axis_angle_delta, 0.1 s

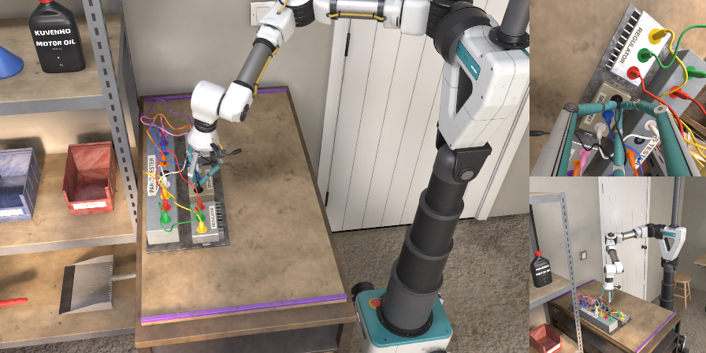R 673 -161 81, 15 0 -99, 99 -1 15, 4, tips 0 -8 198, 7 7 199, -5 5 199. Base. Camera 682 1005 1229, -12 -71 -70, -99 15 2

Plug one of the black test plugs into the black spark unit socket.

position: 0.1 0.0 0.3; rotation: -0.23 0.97 -0.04 0.7; gripper: 0.0; thumb: 0.0 -0.1 0.0; index: -0.1 -0.5 -0.2; middle: 0.1 -0.3 -0.2
base: 0.0 0.0 0.0
